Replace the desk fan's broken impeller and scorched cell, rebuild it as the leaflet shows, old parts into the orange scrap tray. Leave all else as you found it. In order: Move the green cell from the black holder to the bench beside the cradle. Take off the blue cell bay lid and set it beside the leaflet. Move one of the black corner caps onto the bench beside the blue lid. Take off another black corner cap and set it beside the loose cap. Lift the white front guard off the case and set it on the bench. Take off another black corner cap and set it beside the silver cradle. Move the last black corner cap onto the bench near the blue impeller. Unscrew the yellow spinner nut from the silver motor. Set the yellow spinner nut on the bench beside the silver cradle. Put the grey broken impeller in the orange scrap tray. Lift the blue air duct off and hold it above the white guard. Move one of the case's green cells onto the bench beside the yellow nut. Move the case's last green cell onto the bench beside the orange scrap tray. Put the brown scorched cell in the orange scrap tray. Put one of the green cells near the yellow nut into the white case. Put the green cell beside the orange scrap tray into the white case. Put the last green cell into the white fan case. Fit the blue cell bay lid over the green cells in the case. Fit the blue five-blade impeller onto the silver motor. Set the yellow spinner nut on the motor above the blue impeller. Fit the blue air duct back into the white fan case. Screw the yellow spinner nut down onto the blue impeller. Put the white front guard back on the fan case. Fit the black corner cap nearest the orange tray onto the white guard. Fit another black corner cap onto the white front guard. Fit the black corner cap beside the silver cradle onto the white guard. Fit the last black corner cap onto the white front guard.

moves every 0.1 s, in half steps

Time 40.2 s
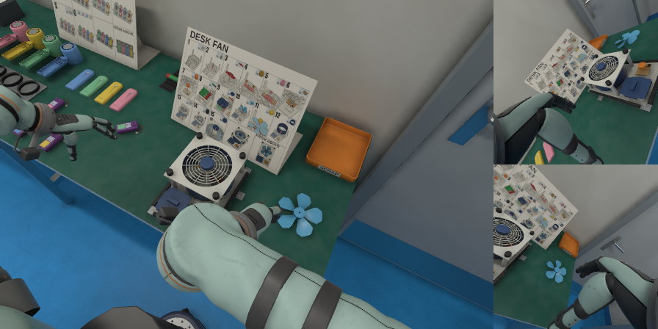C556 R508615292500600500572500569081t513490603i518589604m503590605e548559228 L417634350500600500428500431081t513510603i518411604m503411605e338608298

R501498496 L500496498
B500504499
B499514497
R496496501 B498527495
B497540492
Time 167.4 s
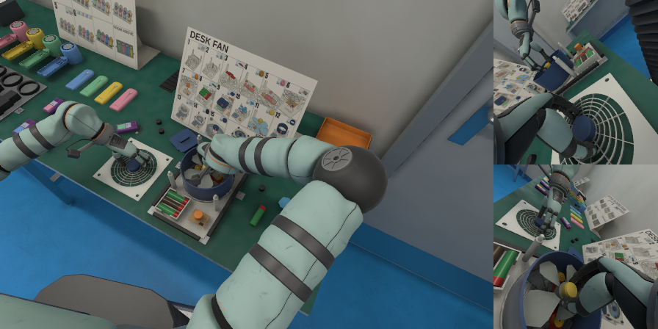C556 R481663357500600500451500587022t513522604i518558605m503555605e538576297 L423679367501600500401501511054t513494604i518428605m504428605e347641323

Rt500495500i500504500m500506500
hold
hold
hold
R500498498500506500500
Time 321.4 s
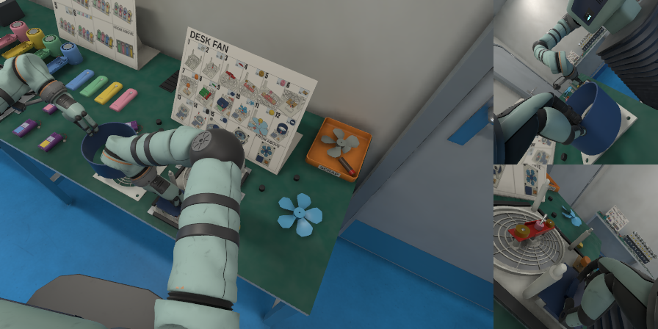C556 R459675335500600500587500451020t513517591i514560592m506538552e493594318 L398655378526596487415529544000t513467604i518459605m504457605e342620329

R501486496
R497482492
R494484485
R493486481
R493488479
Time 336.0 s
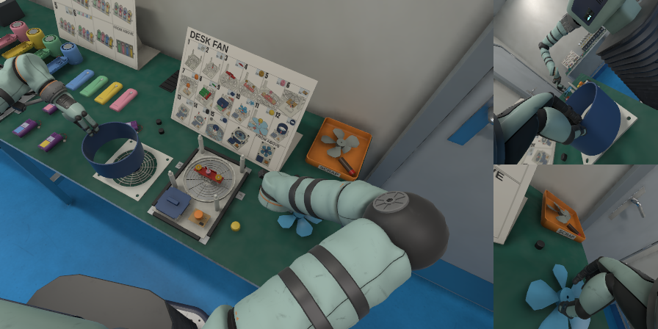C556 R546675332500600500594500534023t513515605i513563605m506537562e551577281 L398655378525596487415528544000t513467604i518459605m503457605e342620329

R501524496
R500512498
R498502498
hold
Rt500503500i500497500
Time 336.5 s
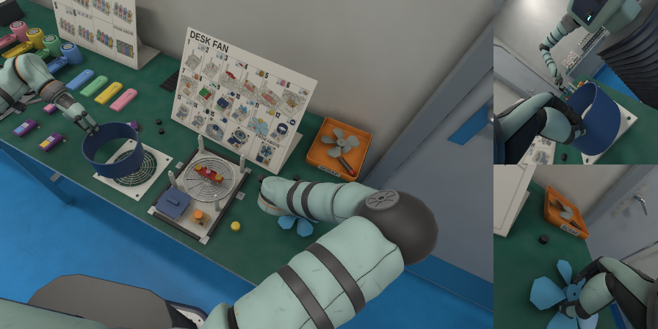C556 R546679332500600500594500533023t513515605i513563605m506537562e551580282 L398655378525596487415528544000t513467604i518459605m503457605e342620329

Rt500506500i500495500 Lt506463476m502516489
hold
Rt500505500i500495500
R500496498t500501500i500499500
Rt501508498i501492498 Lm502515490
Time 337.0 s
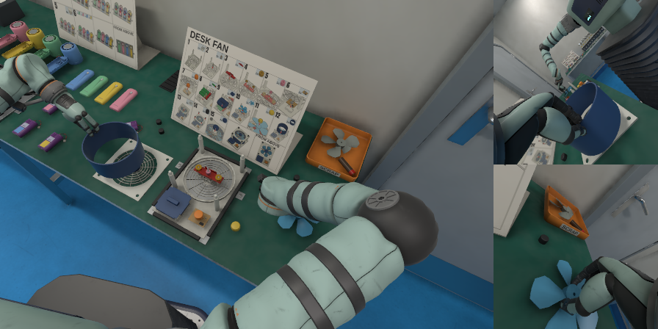C556 R546679332500600500594500533016t513519605i513559606m506537562e551580282 L398655378525596487415529544000t513467604i518459605m503457605e342620329

Rt501515496i502485496m500500497
Rt501519494i502481494
Rt500512497i501488497 Lm502516489
Rt500506499i501494499m500500497
hold
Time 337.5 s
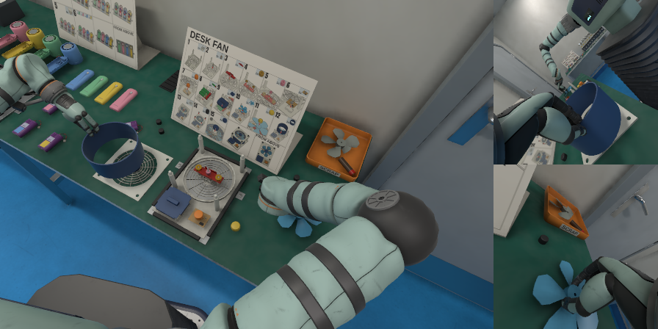C556 R546679332500600500594500533013t513522604i512557605m506537558e551580282 L398655378525596487415529544000t513467604i518459605m503457605e342620329

Rm500500497
Rt501507498m500500497
R500494498
R500476498
R498454498i501493498m500501498
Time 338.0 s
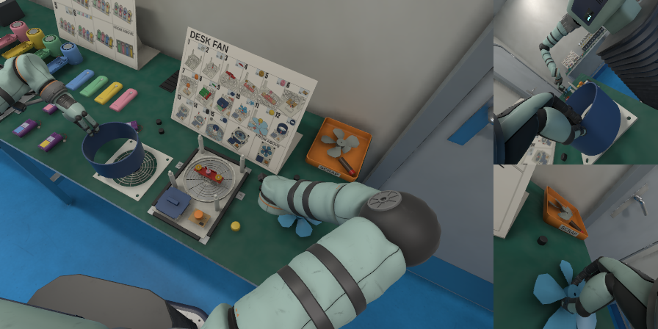C556 R546677332500600500594500533013t513522604i513558605m506537554e551578281 L398655378525596487415529544000t513467604i518459605m503457605e342620329

R492440501
R481436505500498500500i501492498
R460448512500492500500t500509498i501490498
R436460521500486500500t501511497i502488497
R419464531500484500500t501509498i501490498
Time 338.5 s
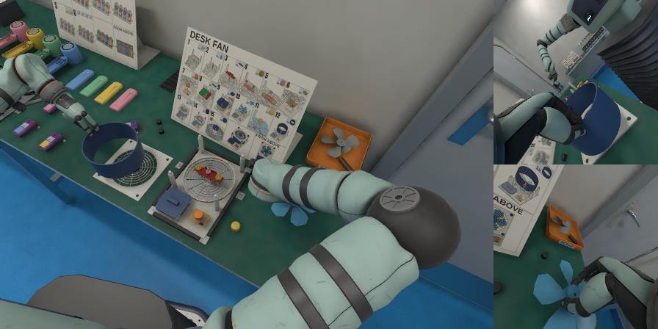C556 R540664335500600500593500538014t513522604i513557605m506538553e550571280 L398655378525596487415528544000t513467604i518459605m503457605e342620329

R406464535500482500500t501506499i501493498
R404464535500482500500
R404464533500482500500
R402468534500482500500
R400474536500480502500t500509498i500492498
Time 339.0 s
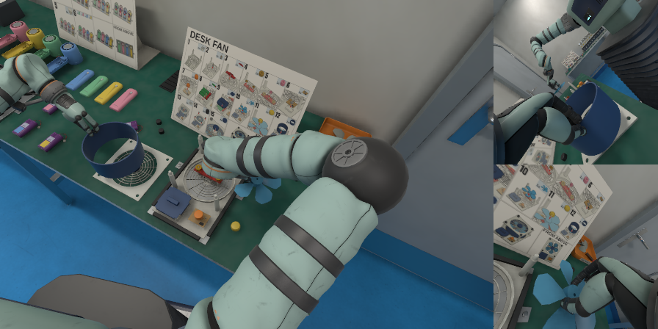C556 R511654346501600500584499554014t513521604i513557605m506538553e536566294 L398655378525596487415528544000t513467604i518459605m503457605e342620329

R400484536500480502500t501511497i501490497
R402494534500480500500t501513497i502488497
R406508533500482500500t501515496i502486496
R415518530502484502500t501516495i502485495
R438520521502486502500t501517495i502483495
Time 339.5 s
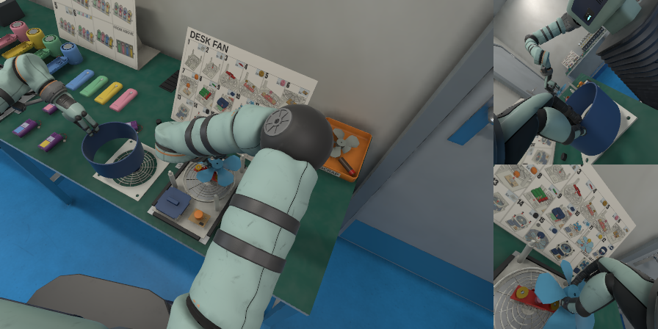C556 R487654355501600499574500567013t513522604i513557605m506538553e519568307 L398655378525596487415529544000t513467604i518459605m503457605e342620329

R464516511t501518495i502482494
R485508504502496500500
Rt501514496i502485495
R503498496t501508498i502490498
Rt501507499i502492499
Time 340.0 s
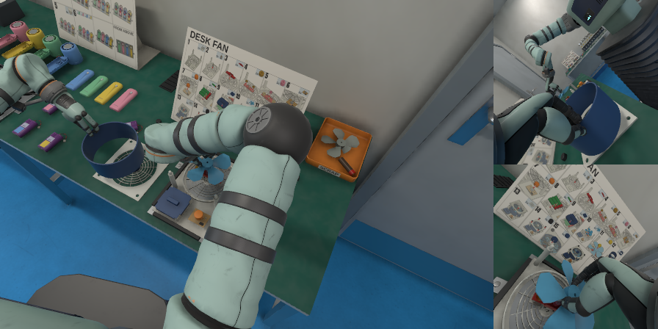C556 R480658358501600500571499571013t513522604i513557605m506538553e515570309 L398655378525596487415529544000t513467604i518459605m503457605e342620329

Ri501492498
hold
Rt500508498
hold
hold
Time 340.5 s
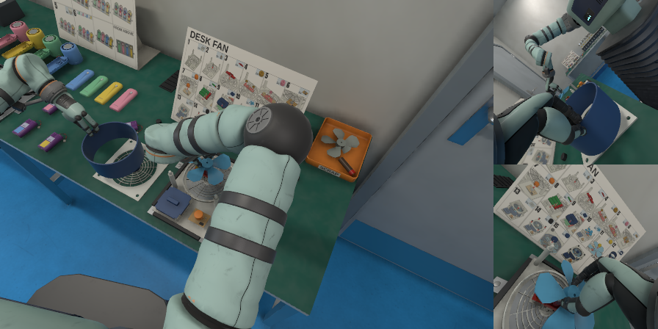C556 R480658358500600500571500571014t513522605i512557605m506538553e515570309 L398655378526596487415529544000t513467604i518459605m503457605e342620329

hold
hold
R503496496 Lt505463476
R505496497
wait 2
R500498498
hold
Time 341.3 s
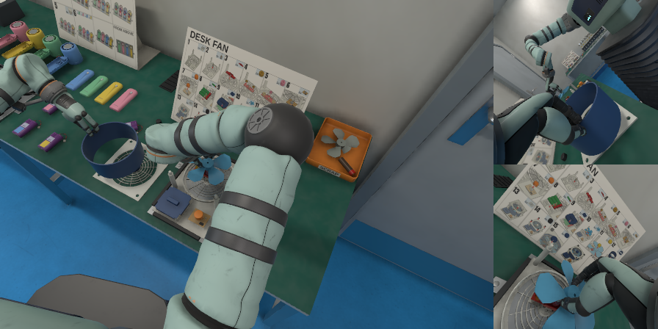C556 R480658358500600500571500571013t513522604i512557605m506538553e515570309 L398655378526596487415529544000t512467604i518459605m503457605e342620329

R498502500495500491500
R496506499492500483500
R498504498496502487500
hold
R500500498500500500500
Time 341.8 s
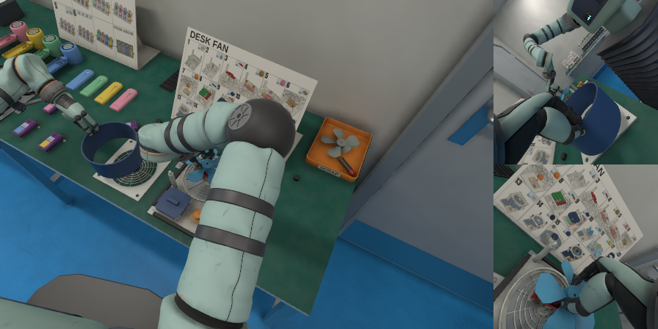C556 R479659358509600496571496570013t513522604i512557605m506538553e510571311 L398655378526596487415529544000t512467604i518459605m503457605e342620329

R502506498
R502508498
R501506496
R501502496
hold
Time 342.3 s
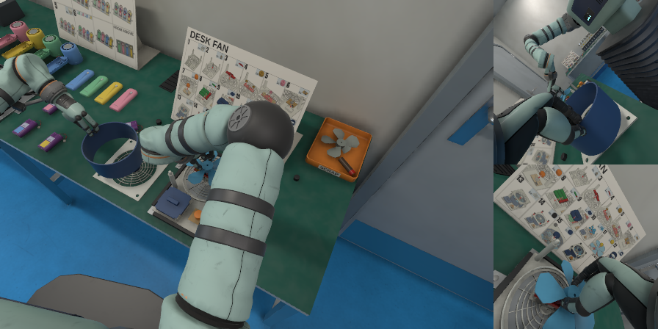C556 R479661358509600496571497571013t513522604i512557605m506538553e509572311 L398655378526596487415529544000t512467604i518459605m503457605e342620329

hold
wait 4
R502504498
R502512498
R500514498
R501514496
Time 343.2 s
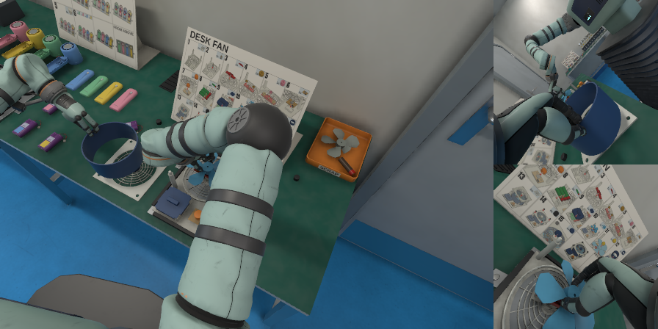C556 R479664358509600496571497571013t513522604i512557605m506538553e509574312 L398655378526596487415529544000t512467604i518459605m503457605e342620329

R503512496 Li496532475
R502508498t499506499i501494499
Rt500502500i501498500
Rt500499500i500501500
Rt501499500i500501500
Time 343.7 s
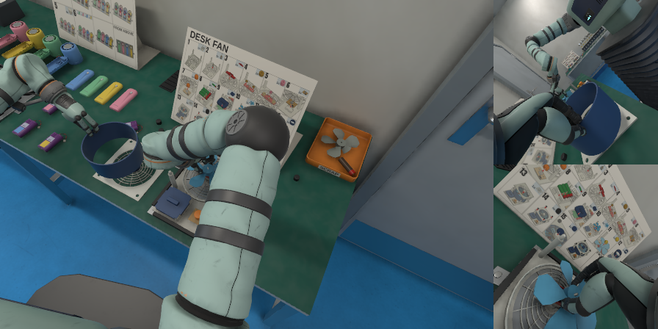C556 R479666358509600496571496571015t512521605i513558605m506538553e509576313 L398655378526596487415529544000t512467604i518459605m503457605e342620329

Rt501498500i500502500
Rt500497500i500502500
Rt500493500i500506500m500500501
Rt500491500i500508500m500499504
Rt500491500i500505500m500500505
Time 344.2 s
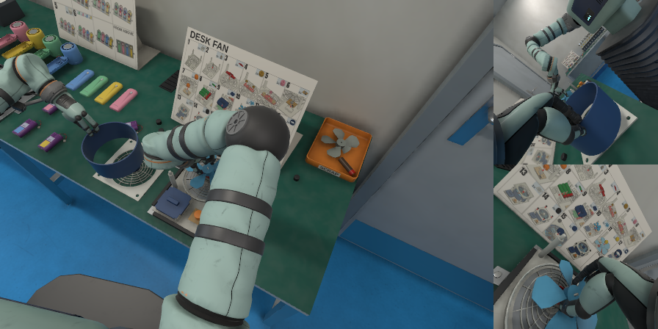C556 R480666358509600496571497571024t513515605i513564605m506538554e509576313 L398655378526596487415529544000t512467604i518459605m503457605e342620329

Rt500496500m499500505
Rt500500499m499500505
Rt500502500
Rm500499503
hold
hold
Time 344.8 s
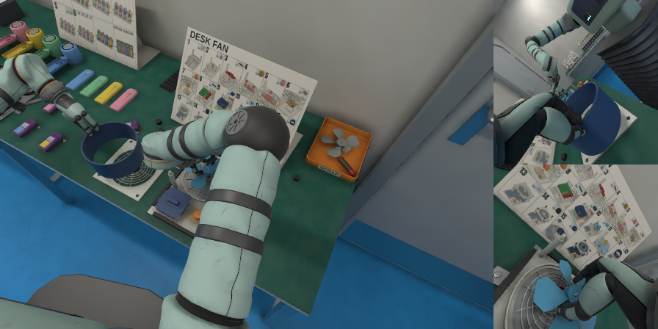C556 R479666358509600496571497571027t513512604i513566605m505537561e509576313 L398655378526596487415529544000t512467604i518459605m503457605e342620329

R501482496m500500501
R501470496
R502476498
hold
hold
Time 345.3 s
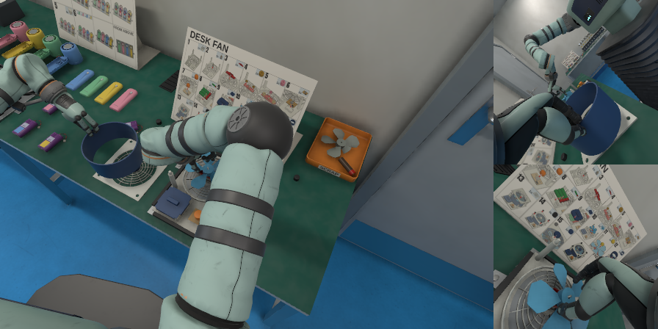C556 R479662358508600496571497571026t513512605i513566605m505537562e509573312 L398655378526596487415529544000t512467604i518459605m503457605e342620329

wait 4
Rt500499500i500502500
Rt500495501i501507501m500501510
Rt500486501i503515501m499512529
Rt500481499i504519499m498531539
Rt500482498i504516498m499548532
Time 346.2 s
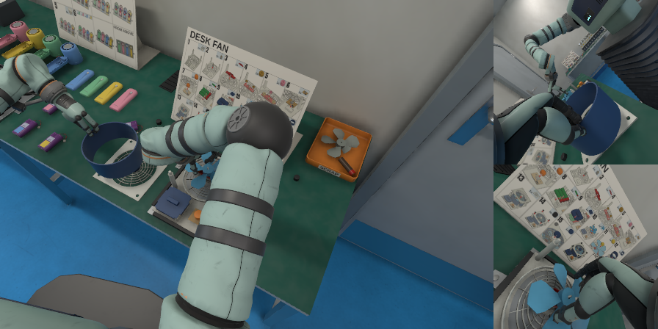C556 R479662358509600496571497571050t513500606i515580606m504546590e509573312 L398655378526596487415529544000t512467604i518459605m503457605e342620329

Rm500538515
Rm500524502
Rm500512500
Rm500507500
hold
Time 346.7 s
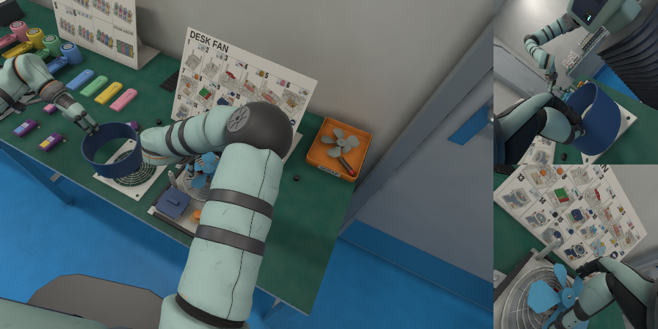C556 R479662358509600496571497571081t513489603i517589604m504589606e509573312 L398655378526596487415529544000t512467604i518459605m503457605e342620329

hold
R516484474500474502500t500510501i500495501m500494499
R531470450501450504500t500516501i500489501m500489499
R541468437501440504500t500515501i500488501m500488500
R542472433499436504500t500513500i500488500m500487500
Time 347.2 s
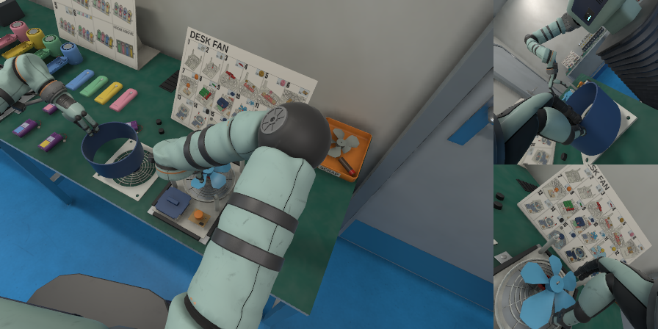C556 R484658352508600499551497586069t513500604i517581606m504582605e522566304 L398655378526596487415529544000t512467604i518459605m503457605e342620329

R540478435499434504500t500513500i500489500m500488500
R539484437497432506500t500506500i500489500m500488500
R537490437495434505500t500506500i500490500m500490500e605514400
R538494435497434506500t500504500i500495500m500495500e599532391
R542498435497434504500t500501500i500499500m500501500e583536387
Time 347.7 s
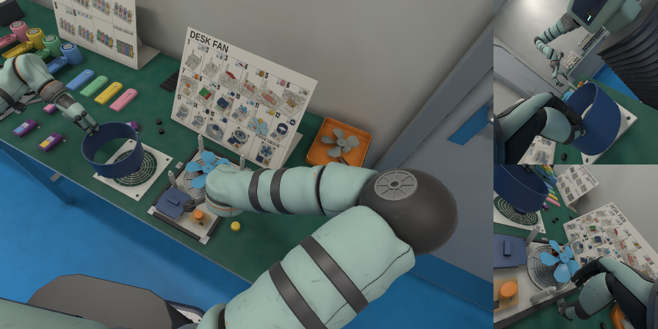C556 R494654335503600501491499600039t513513605i517565606m504565605e549566278 L398655378526596487415529544000t512467604i518459605m503457605e342620329

R541500437495436503500t500507499i500495499m500498500e562528394
R534510448497444504500t500500499i500498500m500499500e535520424
R524524461499456504500t500507499i500494499m500496500e516512462
R513552478498476502500t500498500i500501500m500499500e510526499
R505572493498492502500
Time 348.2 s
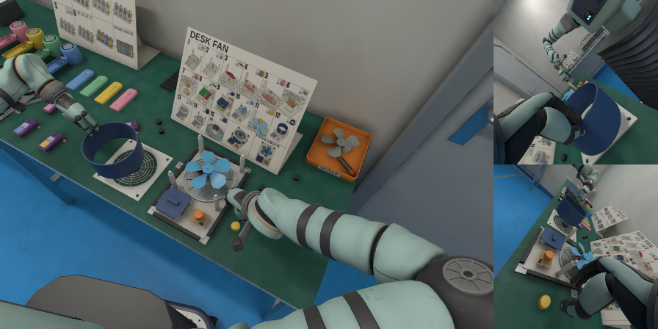C556 R502661321500600500443500582030t513519604i517560605m504562605e559573261 L398655378525596487415529544000t512467604i518459605m503457605e343620329

R500574498t500497501
R500562498
R499534496
R499508496
R498498498
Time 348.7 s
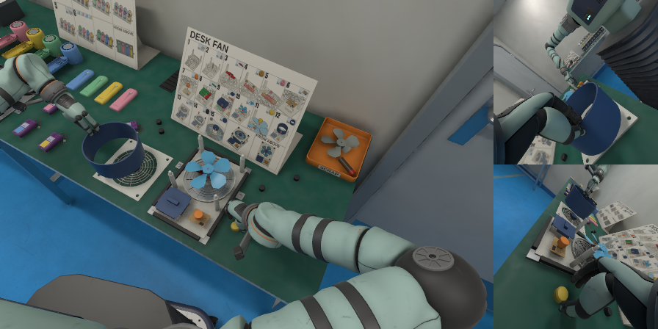C556 R502674320499600500442500582034t513516605i517562605m504562605e560583265 L398655378525596487415528544000t512467604i518459605m503457605e343620329

hold
hold
hold
hold
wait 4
R498496500
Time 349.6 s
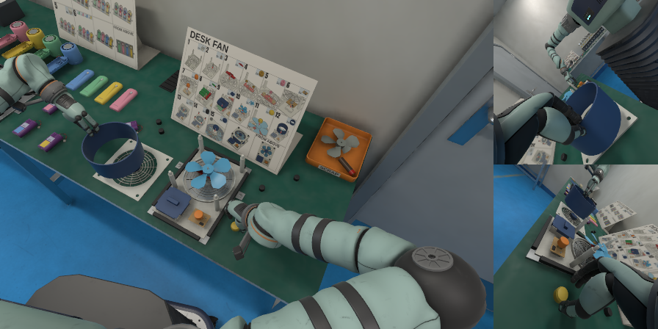C556 R502674321500600500442500582034t513516605i517562605m504562605e560583266 L398655378525596487415528544000t512467604i518459605m503457605e343620329

hold
R498498498
Li496533474m502517488
R498500498e502508498
R498510498e505526497
R496522497
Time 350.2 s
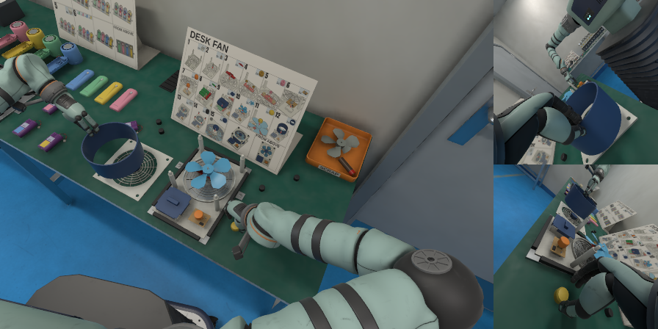C556 R502675321500600500442500582034t513516605i517562605m504562605e560586265 L398655378525596487415529544000t512467604i518459605m503457605e342620329

R499526496
R498524498
R498512498
hold
hold
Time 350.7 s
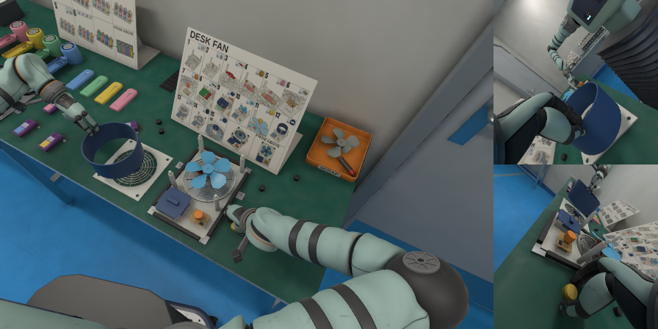C556 R502680320500600500442500582034t513516605i517562605m504562605e561590266 L398655378525596487415528544000t512467604i518459605m503457605e342620329

Rt500504500i500498500m500498500
Rt500506500i500496500m500495500
hold
Rt500506500i500496500m500495500
Rt500505500i500496500m500495500
Rt500505500i500496500m500495500
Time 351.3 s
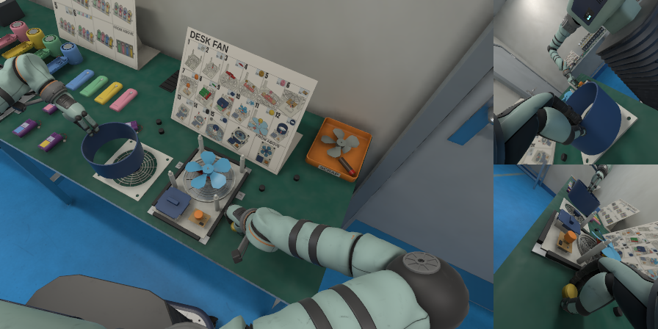C556 R502680320500600500442500582023t512521605i517557605m504556605e561590266 L398655378525596487415528544000t512467604i518459605m503457605e343620329

Rt500501499i500496500m500495500
Rt500504499i500499500m500499500
Rt501511497i500496499m500498499
R500500498t502517495i500493497m500497498
Rt502519495i500491497m500496498
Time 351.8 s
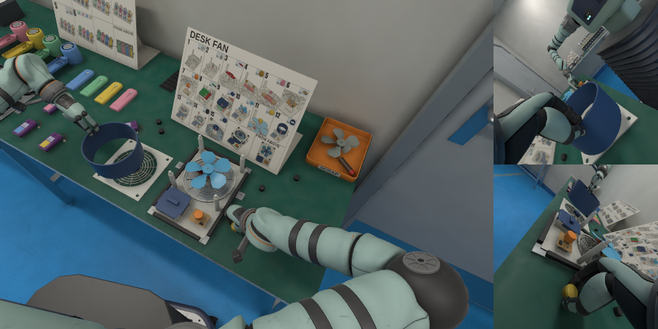C556 R502680320500600500442500582019t513523604i518555605m503554605e561590266 L398655378525596487415529544000t512467604i518459605m503457605e343620329

Rm500494498
hold
hold
Rt501516495
R500496500
R500476500
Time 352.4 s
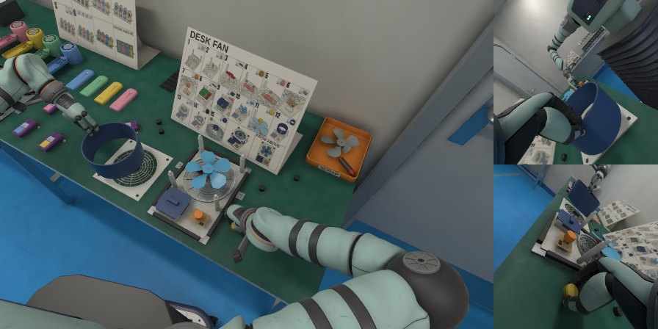C556 R502680321500600500442500582018t513524604i518555605m503555605e561590266 L398655378525596487415529544000t512467604i518459605m503457605e343620329

R498452502t501513496i499492498
R490432511t500510497i499494498m501495498
R483420522500502500500
R480416529500504500500t500511497
R479422535i500494499
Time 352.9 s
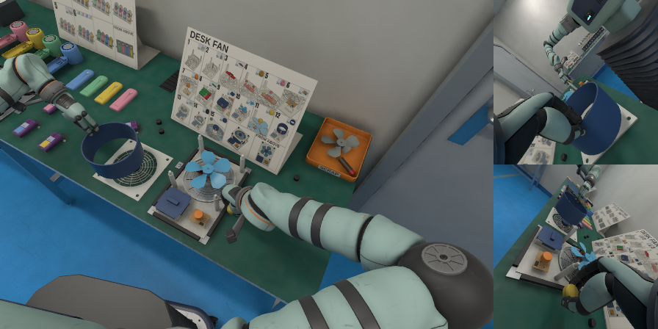C556 R499662325500600500444500583019t513523604i517554605m504554605e559578266 L398655378525596487415529544000t512467604i518459605m503457605e342620329

R472442542500502500500
R466468554500504500500
R458492571500506500500
R450506584502508500500t501512497m500495498
R449514586502508500500t501514496i500493498
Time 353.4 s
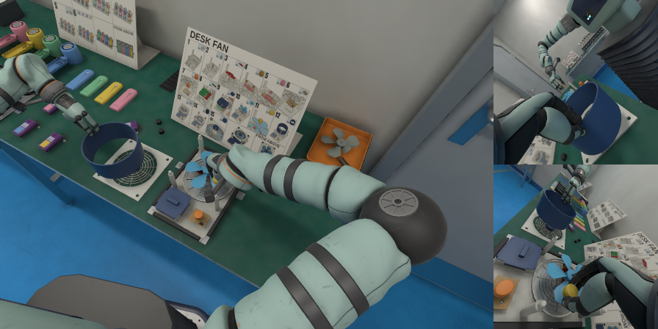C556 R489656343500600499448501585019t512523604i518554605m504555605e551576281 L398655378525596487415528544000t512467604i518459605m504457605e343620329

R452516580502506500500t501516496i500492498m500494498
R464514555502506500500t501516495i499491497
R479510531i499491497
R492506513m500493497
Rt501510497i500494498m500495498
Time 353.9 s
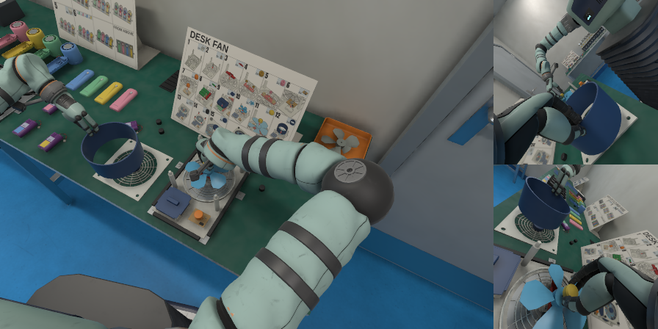C556 R481660357500600499451500587018t512524604i518554605m504555605e542580294 L398655378525596487415529544000t512467604i518459605m504457605e342620329

R500498498
Rt501511497
hold
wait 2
Lt507463476
hold
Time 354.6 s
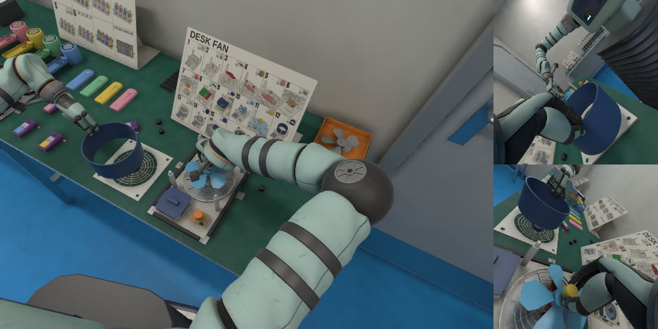C556 R481660357500600500451500587019t512523604i518554605m504554605e542580294 L398655378525596487415529544000t512467604i518459605m504457605e342620329

R503498496
hold
hold
hold
R501506496
R499512496502500498500
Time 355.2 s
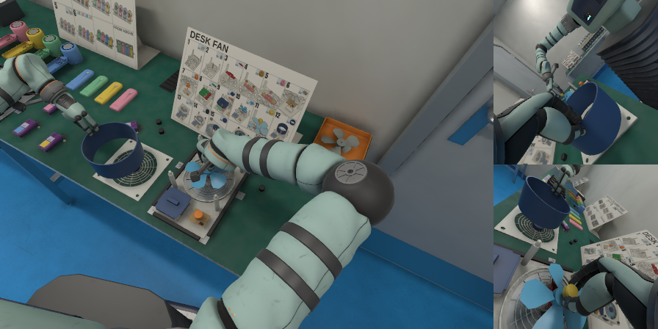C556 R481660357500600500451500587019t512523604i518554605m504554605e542581294 L398655378525596487415529544000t512467604i518459605m504457605e342620329

R499512496
R501510496
hold
Rt502512497
Rt502514496i499493498m500494498
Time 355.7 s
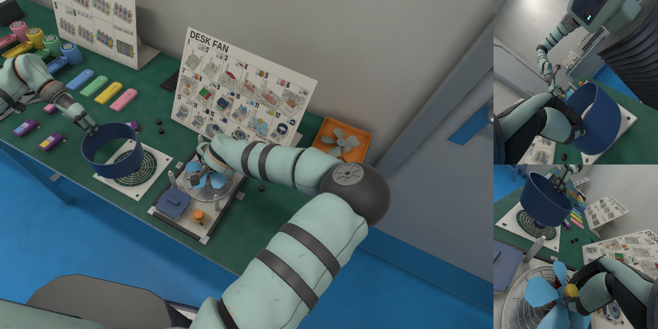C556 R481663357500600501451500587019t513523604i518554605m504554605e542582295 L398655378526596487415529544000t512467604i518459605m504457605e342620329

R502500498t502515496i499492498
Rt502516496i499491498
hold
Ri500491497
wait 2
R501502496498546500500
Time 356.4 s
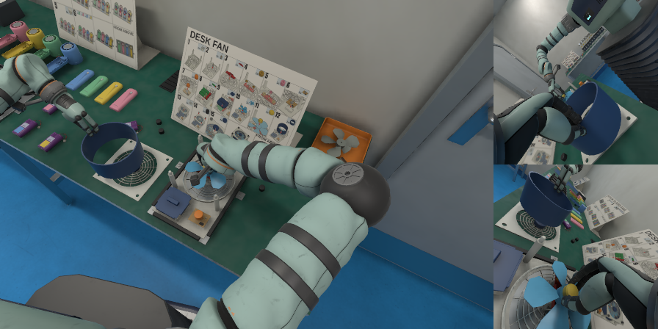C556 R481663357500600501451500587018t513524605i518554605m503554605e542582295 L398655378526596487415529544000t512467604i518459605m504457605e342620329

R500502498500590500500
R500500498502606500500
R502500498502608500500
R502500498502608500500
R501500496500608500500e413490554
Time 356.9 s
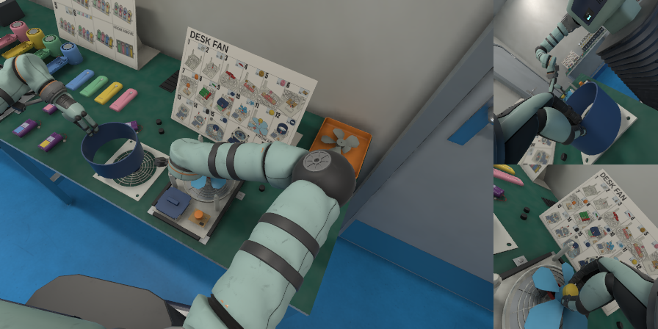C556 R481663357500600500532500595018t514524605i518554605m503554605e532586304 L398655378525596487415529544000t512467604i518459605m504457605e342620329

R501500496500610500500t500515495
R501500496500610498500
R501500496500608498500
R501500496500606500500
R501500494500608500500
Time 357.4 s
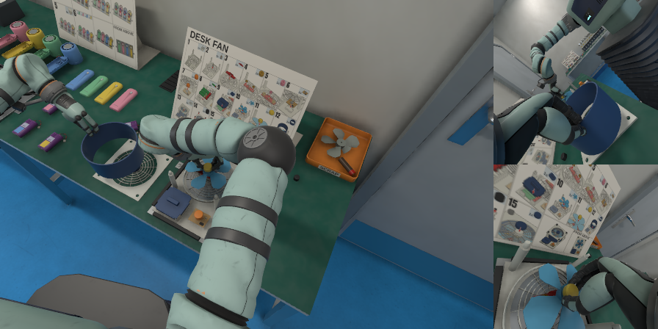C556 R481663357500600501598500522018t513524604i518554605m503554605e512587314 L398655378525596487415529544000t512467604i518459605m504457605e342620329

R501500494500608500500
R501500494500606500500
R501500496500606500500
R499500496500608500500
R499500494500608502500e488548500
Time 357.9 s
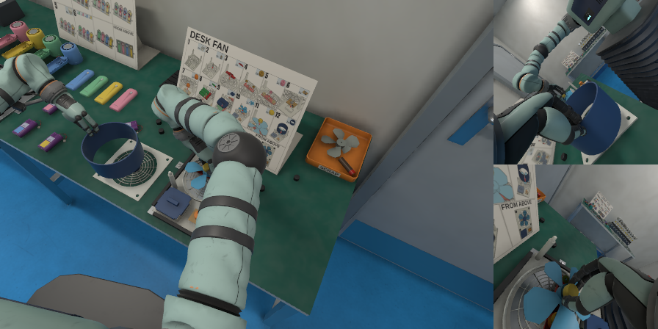C556 R481663357500600501570500429018t513524604i518554605m503555605e502596316 L398655378525596487415529544000t512467604i518459605m504457605e342620329

R499500494502608502500
R499500496500608500500
R501500496500606502500
R499500496500606502500m501493497
R499500496500608502500e568570465
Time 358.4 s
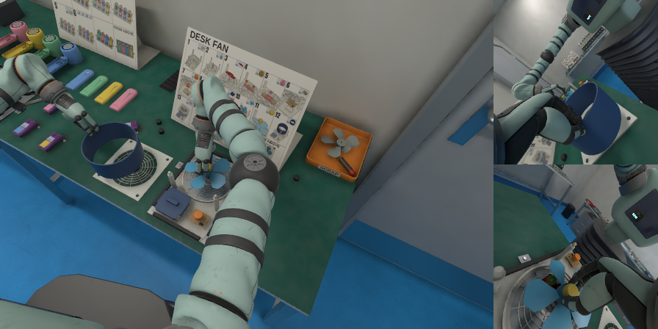C556 R481663357501600501467501406018t513524604i518554605m503554605e511608313 L398655378526596487415529544000t512467604i518459605m504457605e342620328

R499500496500608502500
R501500496500608502500
R500500498502608502500
R500500498502608502500e536594432
R500500498500608502500
